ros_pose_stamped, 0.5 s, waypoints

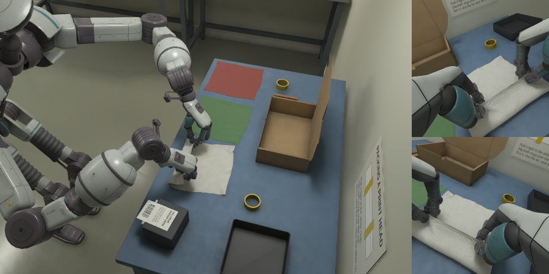R 783 -88 906, -19 22 -96, 98 12 -16, 0, tips 26 59 149, 31 75 157, 5 69 155. L 775 68 910, -19 -23 -95, -98 12 17, 0, tips 23 -58 149, 31 -74 156, 6 -69 155. Base. Camera 1096 -807 1939, -20 65 -74, 96 29 0
right_pose: {position: {x: 0.7833, y: -0.0881, z: 0.9058}, orientation: {x: -0.662, y: -0.735, z: -0.019, w: 0.146}}
right_gripper: {position: 0.0000}
right_thumb: {thumb_x: 0.0258, thumb_y: 0.0591, thumb_z: 0.1489}
right_index: {index_x: 0.0305, index_y: 0.0751, index_z: 0.1567}
right_middle: {middle_x: 0.0055, middle_y: 0.0688, middle_z: 0.1548}
left_pose: {position: {x: 0.7746, y: 0.0677, z: 0.9104}, orientation: {x: 0.663, y: -0.733, z: 0.022, w: 0.153}}
left_gripper: {position: 0.0000}
left_thumb: {thumb_x: 0.0230, thumb_y: -0.0584, thumb_z: 0.1491}
left_index: {index_x: 0.0306, index_y: -0.0744, index_z: 0.1565}
left_middle: {middle_x: 0.0061, middle_y: -0.0690, middle_z: 0.1546}
base: {forward: 0.0000, left: 0.0000, turn_left: 0.000}

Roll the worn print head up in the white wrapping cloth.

right_pose: {position: {x: 0.7871, y: -0.0881, z: 0.9007}, orientation: {x: -0.664, y: -0.726, z: 0.007, w: 0.179}}
right_thumb: {thumb_x: 0.0270, thumb_y: 0.0658, thumb_z: 0.1460}
right_index: {index_x: 0.0308, index_y: 0.0678, index_z: 0.1546}
right_middle: {middle_x: 0.0058, middle_y: 0.0691, middle_z: 0.1549}
left_pose: {position: {x: 0.7782, y: 0.0685, z: 0.9056}, orientation: {x: 0.664, y: -0.725, z: -0.006, w: 0.186}}
left_gripper: {position: 0.0005}
left_thumb: {thumb_x: 0.0252, thumb_y: -0.0659, thumb_z: 0.1459}
left_index: {index_x: 0.0300, index_y: -0.0682, index_z: 0.1548}
left_middle: {middle_x: 0.0055, middle_y: -0.0681, middle_z: 0.1541}
base: {forward: 0.0001, left: 0.0001, turn_left: 0.000}
